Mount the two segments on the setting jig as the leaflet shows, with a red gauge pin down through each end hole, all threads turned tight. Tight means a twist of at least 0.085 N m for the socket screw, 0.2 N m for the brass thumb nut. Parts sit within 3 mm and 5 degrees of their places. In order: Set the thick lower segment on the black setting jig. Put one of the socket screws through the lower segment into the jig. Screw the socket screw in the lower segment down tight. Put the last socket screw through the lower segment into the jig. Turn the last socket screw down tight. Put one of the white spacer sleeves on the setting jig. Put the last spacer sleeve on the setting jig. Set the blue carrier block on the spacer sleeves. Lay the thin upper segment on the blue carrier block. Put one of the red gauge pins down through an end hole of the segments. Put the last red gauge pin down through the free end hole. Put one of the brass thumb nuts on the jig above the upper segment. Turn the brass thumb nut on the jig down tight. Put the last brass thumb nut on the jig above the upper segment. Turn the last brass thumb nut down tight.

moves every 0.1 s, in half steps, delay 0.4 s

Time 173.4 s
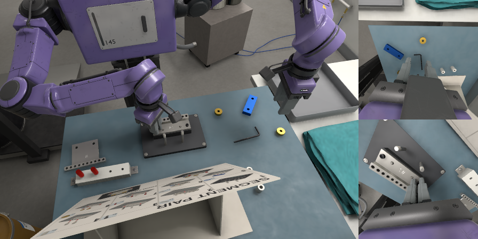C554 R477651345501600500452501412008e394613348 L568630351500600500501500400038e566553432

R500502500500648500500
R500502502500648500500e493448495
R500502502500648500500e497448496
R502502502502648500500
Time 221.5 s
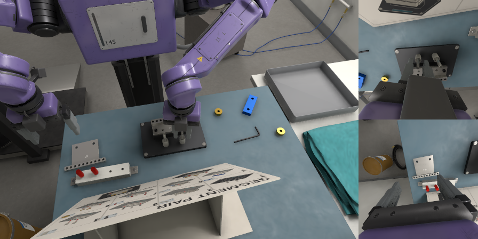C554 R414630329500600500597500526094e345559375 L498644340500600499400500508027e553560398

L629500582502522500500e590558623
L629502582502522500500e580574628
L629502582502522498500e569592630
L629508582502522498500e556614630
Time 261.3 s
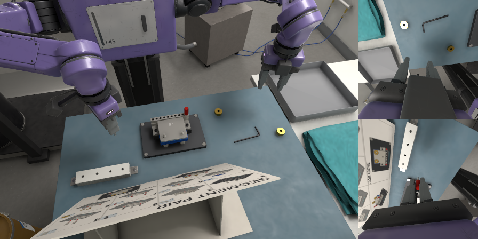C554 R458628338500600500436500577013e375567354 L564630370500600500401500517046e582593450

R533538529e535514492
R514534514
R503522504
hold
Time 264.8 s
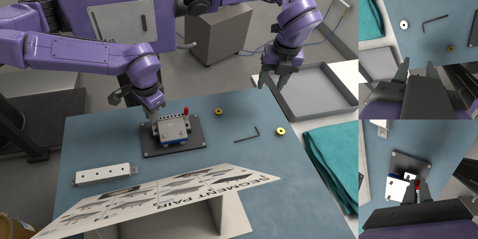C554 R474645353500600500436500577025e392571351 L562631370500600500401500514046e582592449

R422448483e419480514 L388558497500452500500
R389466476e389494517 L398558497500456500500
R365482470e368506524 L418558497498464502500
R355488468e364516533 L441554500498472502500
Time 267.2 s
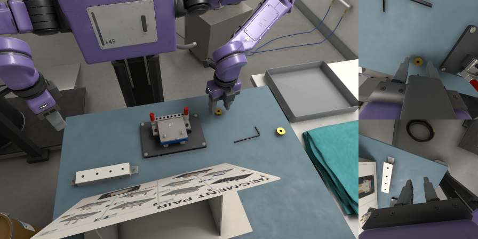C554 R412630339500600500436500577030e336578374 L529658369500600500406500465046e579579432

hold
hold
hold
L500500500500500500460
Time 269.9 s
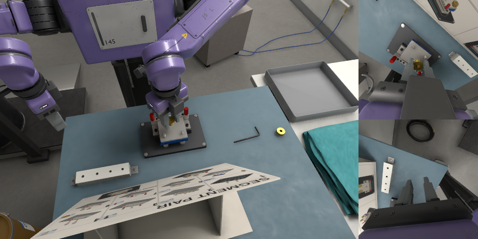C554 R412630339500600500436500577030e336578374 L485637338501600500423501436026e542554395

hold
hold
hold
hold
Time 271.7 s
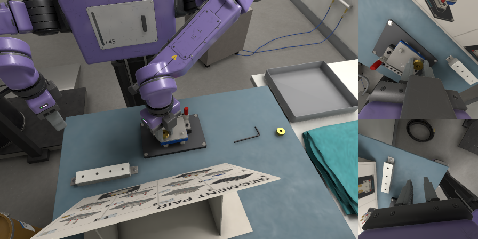C554 R412630339500600500436500577030e336578374 L484645337501600500424500435026e540558390

L500502500500550502500
L500502500500600502500e529538491
L500502500500638502500
L500502500500648500500e536558486
L500502500500650500500
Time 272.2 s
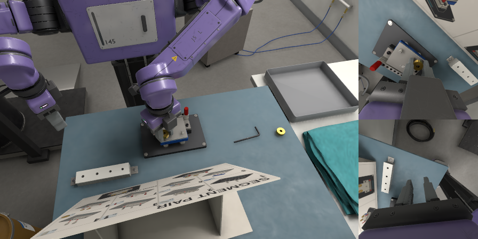C554 R412630339500600500436500577030e336578374 L484645337501600500420500440026e541559390

L500502500500650500500e529558489
L500502500500650500500
L502502500500650500500e521556490
L502502500500650500500
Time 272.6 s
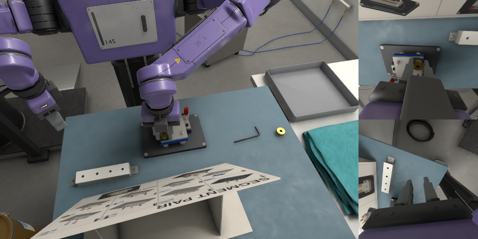C554 R412630339500600500436500577030e336578374 L484645337500600500405500530026e547567388

L502502500500650500500e517556493
L502502500500650500500
L502502500500650500500e511554494
L502500498500650500500e509552494
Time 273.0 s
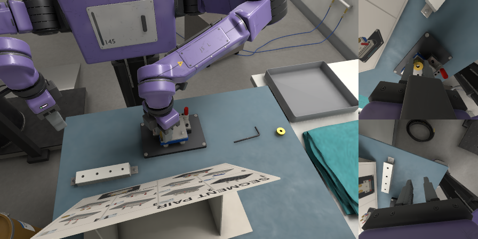C554 R412630339500600500436500577030e336578374 L484645337500600500454500589026e550576386

L502500498500650500500
L502500498500650500500e505554495
R500500500 L502500498500650500500
L502500498500650500500e501554496
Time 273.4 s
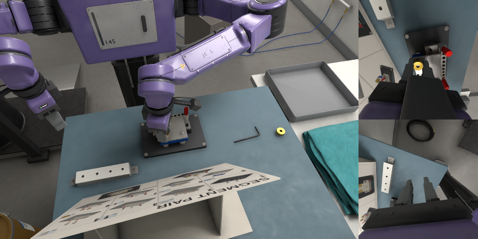C554 R412630339500600500436500577030e336578374 L484645337500600500540500592026e552585386

L502500498500650500500
L501500496500650500500e498552498
L499500496500650500500
L499500496500650500500e494554499
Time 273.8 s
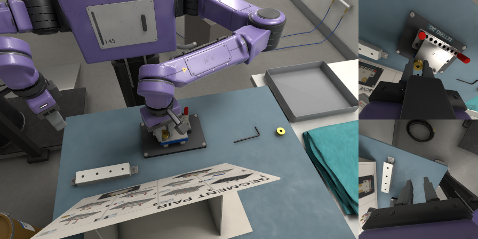C554 R412630339500600500436500576030e336577374 L484645337500600500599500515026e553593385

L499500496498650502500
L499500496500650502500e490554500
L500500498500640502500
L500500498500600500500
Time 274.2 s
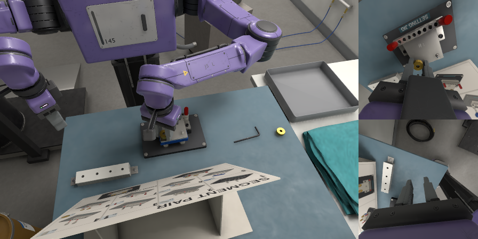C554 R412630339500600500436500577030e336577374 L484645337501600501580500440026e552602384

L500500498500544500510
L498500498500468500508e502492500
L498500498500406500500
L498500500498366500500e510460500
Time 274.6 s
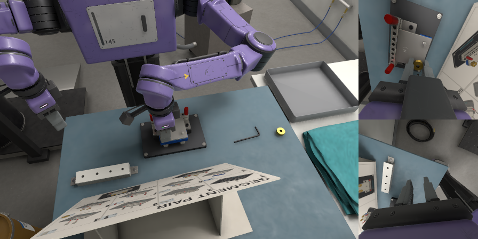C554 R412630339500600500436500577030e336578374 L484645337501600500508500400026e551609384

L500498500498352500500
L500498502498350500500e509456503
Re502502498 L500498500500350500500
L500500500500352500500
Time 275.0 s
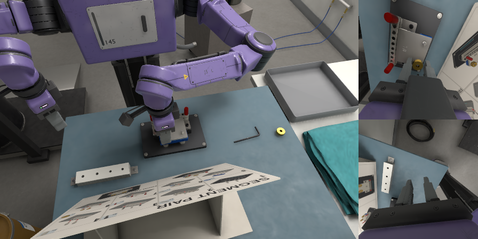C554 R412630339500600500436500577030e336578374 L484646337501600500548500412034e551606384

L502502500500352500500
L502498500498350500500e505450505
L500498500498350500500
L500498500500350500500e499454504
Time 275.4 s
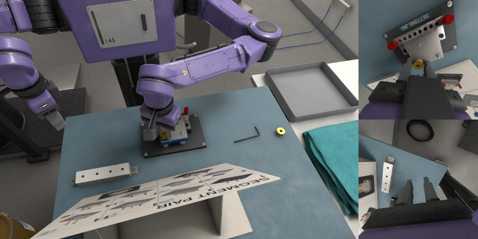C554 R412630339499600500436500577030e336578373 L484646337501600500598500482034e552598384

L500500500500352500500
L500500500500350500500e495454505
L500500500500350500500
L500498502500350500500e491454506
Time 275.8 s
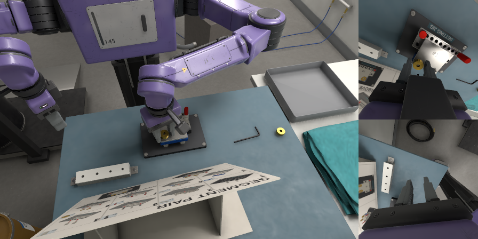C554 R412630339500600500436500577030e336578373 L484645337500600500575500566034e553589385

L500498500500352500500
L500500500500352500500e487450508
L500500500500350500500e483452507
L500500500500350500500
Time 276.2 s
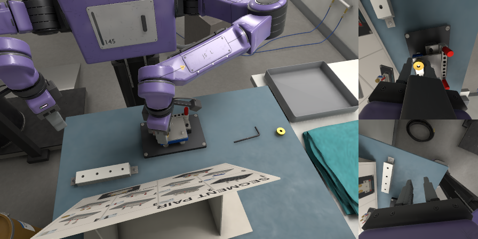C554 R412630339500600500436500577030e336578373 L484646337500600500496500600034e551580386

L500498500500350500500e479450510
L500498500500350500500
L500498500500350500500e473450511
L500500500500352500500
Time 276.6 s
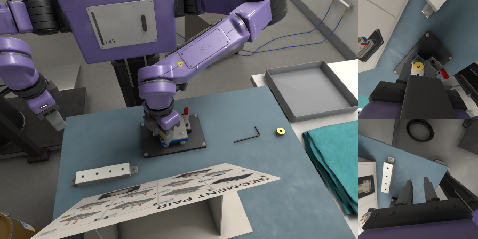C554 R412630339500600500436500577030e336578373 L484646337500600500413500550034e548572387

L500500500500360500500e467452512
L502500500500400500500
L502500502500456500467
L500500502500534500500e512514496
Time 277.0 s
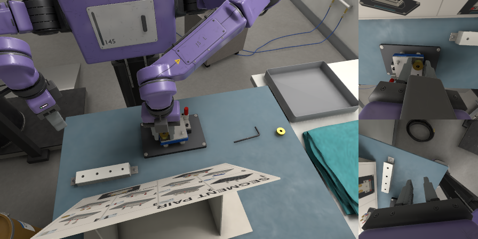C554 R412630339499600500436500577030e336578373 L484646337500600500407500464034e544563389

L500500500500596500500
L500500500500634500500e535550488
L500500500500646500500
L500500500500650500500e533558488
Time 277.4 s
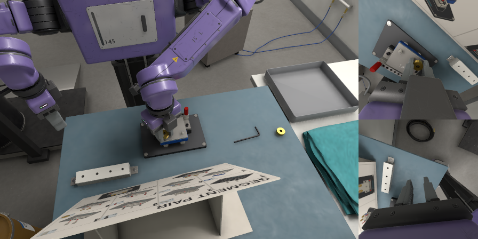C554 R412630339500600500436500577030e336578373 L484646337500600500415500447026e541559390

L500500500500650500500
L500500500500650500500e527558491
L502500500500650500500
L502500500500650500500e519556493
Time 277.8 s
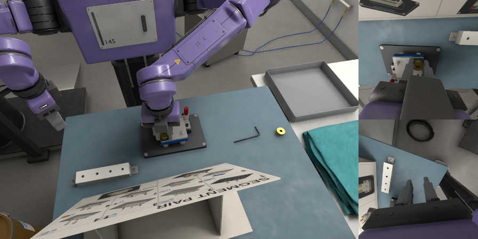C554 R412630339500600500436500577030e336578373 L484646337500600500402500519026e546567388

L502500500500650500500
L502500500500648500500e513552494
L502500500500648500500
L502500498500650500500e509552494
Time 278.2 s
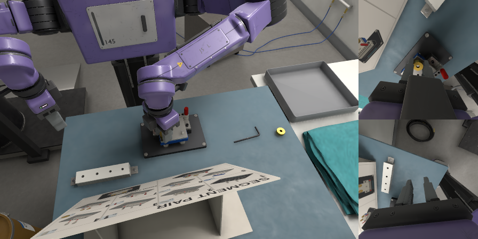C554 R412630339500600500436500577030e336578374 L484646337500600500454500589026e550577386

L504500497500650500500
L502500498500650500500e505554495
L502500498500650500500
L501500496500650500500e502550498
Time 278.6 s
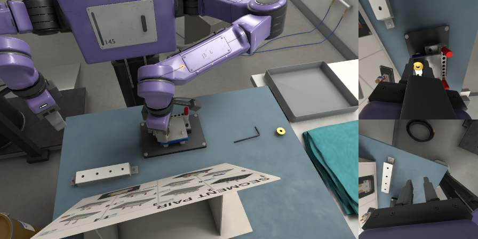C554 R412630339500600500436500577030e336578374 L484646337500600500540500592026e552585385

L501500496500650500500
Re498506500 L501500496500648500500e498552498
L501500496500648500500
L499500496500650502500e494554499
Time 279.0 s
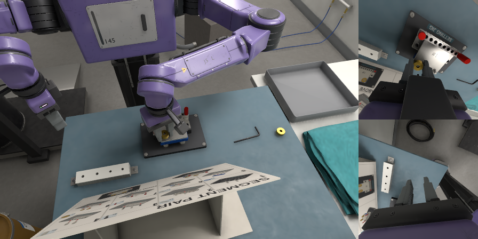C554 R412630339500600500436500577030e336578373 L484646337500600500599500514026e553593385

L499500496500650502500
L499500496500650502500e490554500
L499500496500642500500
L497500496500600500500
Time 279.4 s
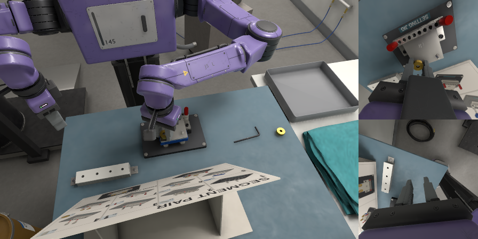C554 R412629339500600500436500577030e336578373 L484646337501600500581500441026e552602384

L498500498500552500500
hold
hold
hold
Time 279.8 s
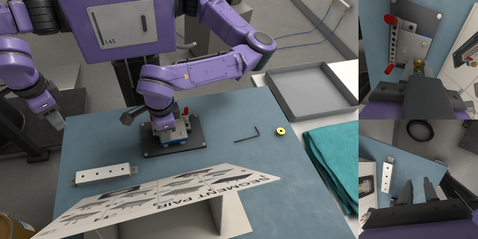C554 R412630339500600500436500577030e336579373 L484646337501600500508500400026e551609384

L500500500500500500500
hold
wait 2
L498500498500450502510
L498500498498400500508e506470499
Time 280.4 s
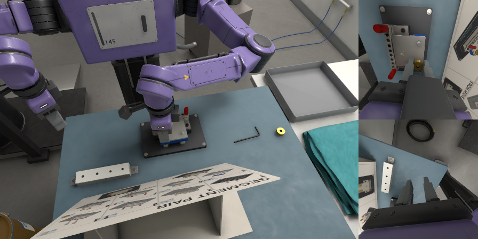C554 R412630339500600500436500577030e336579373 L484646337501600500504500400026e551610384

L500500498498362500500
L500498500500352500500e508456501
L500498500500350500500
L500498500500350500500e506452501
L500500500500350500500
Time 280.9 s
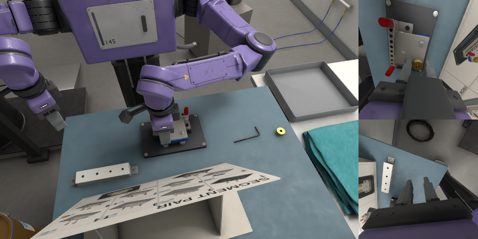C554 R412630339500600500436500577030e336578373 L484646337501600500548500412034e552606384

L500500500498350500500e503452504
L500500500500352500500
L500498502500352500500e501458504
L500498500500350500500
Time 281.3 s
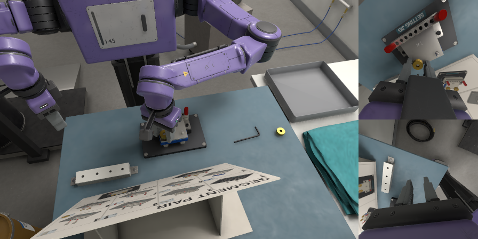C554 R412630339500600500436500577030e336578373 L484646337500600500598500482034e553597384

L500500500500350500500e497452505
L500502500500350500500e493450505
L500498500500350500500e493456505
L500498500500350500500
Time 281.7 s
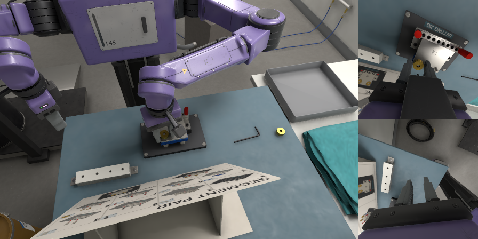C554 R412629339500600500436500577030e336578373 L484646337500600500575500566034e553589385

L500498502500352500500e487450506
L500500502500352500500
L500500502500352500500e483452507
L500500500500350500500
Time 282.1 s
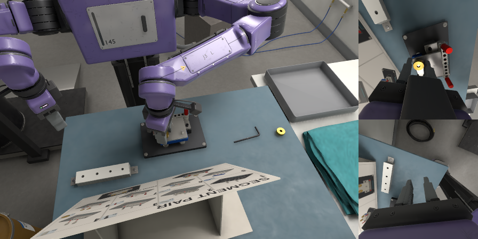C554 R412630339500600500436500577030e336579373 L484646337500600500495500600034e551580386

L500500500500350500500e477452508
L500498500500350500500
L500498500500350500500e471450511
L500498500500350500500
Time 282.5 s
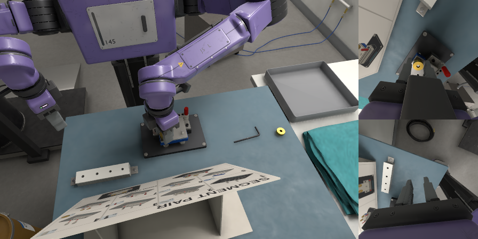C554 R412630339500600500436500577030e336579373 L484646337500600500427500568034e548571387

L500500500500360500500e465452512
L502500500500400500500
L502500500500456500467
L500500500500534500500e512514496
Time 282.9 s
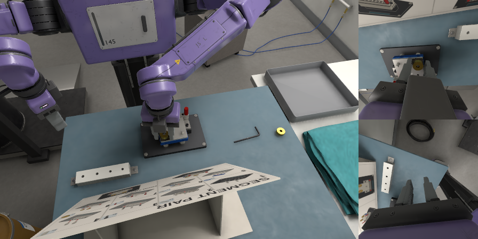C554 R412630339499600500436500577030e336579373 L484646337500600500401500485034e543562389

L500500500500596500500
L500500500500634500500e536552488
L500500500500646500500
L500500500500650500500e535558488
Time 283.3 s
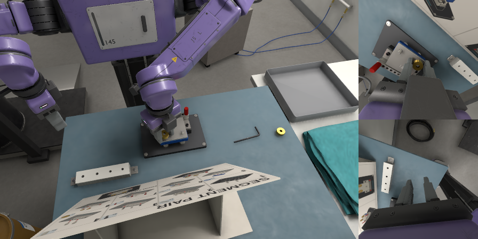C554 R412630339500600500436500577030e336579373 L484646337500600500422500437026e540558390

L500500500500650500500
L500500500500650502500e527558489
L500500500500650500500
L502500500500650500500e521556492
